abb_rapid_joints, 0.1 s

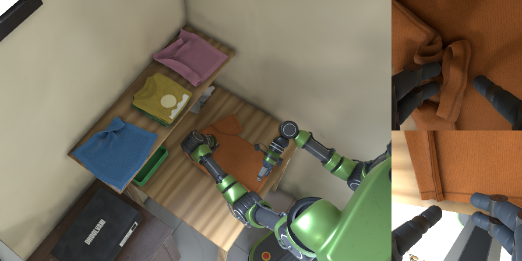R joints -18 -2 107 65 -95 104, 383 44 876, -12 40 -91, 26 -87 -42, 30, tips 0 -24 145, 12 23 146, -12 23 146. L joints 1 25 71 40 -96 93, 619 156 826, 0 0 -100, -2 -100 0, 35, tips 0 27 146, 12 -26 147, -12 -26 147. Torso joints 633. Base. Camera 60 567 2493, 37 -24 -90, -61 -79 -4
T_ROB_R: MoveAbsJ [-18.1,-2.1,106.7,65.4,-95.1,103.6], vmax, fine, tool0;
T_ROB_R: g_MoveTo 30.3;
T_ROB_R: Set_thumb [0.0,-24.5,145.1];
T_ROB_R: Set_index [11.5,22.9,146.4];
T_ROB_R: Set_middle [-11.5,23.0,146.4];
T_ROB_L: MoveAbsJ [0.6,25.3,70.6,40.0,-95.7,92.7], vmax, fine, tool0;
T_ROB_L: g_MoveTo 35.0;
T_ROB_L: Set_thumb [0.0,26.5,145.6];
T_ROB_L: Set_index [11.5,-25.5,146.6];
T_ROB_L: Set_middle [-11.5,-25.7,146.7];
Set_torso [633.4];
Set_base [0.0,0.0,0.0];

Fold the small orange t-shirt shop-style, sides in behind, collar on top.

T_ROB_R: g_MoveTo 30.5;
T_ROB_R: Set_thumb [0.0,-24.9,145.2];
T_ROB_R: Set_index [11.5,23.4,146.5];
T_ROB_R: Set_middle [-11.5,23.7,146.5];
T_ROB_L: MoveAbsJ [0.4,25.2,70.6,40.0,-95.5,92.7], vmax, fine, tool0;
T_ROB_L: g_MoveTo 30.7;
T_ROB_L: Set_thumb [0.0,22.5,145.6];
T_ROB_L: Set_index [11.5,-21.5,146.6];
T_ROB_L: Set_middle [-11.5,-21.7,146.7];
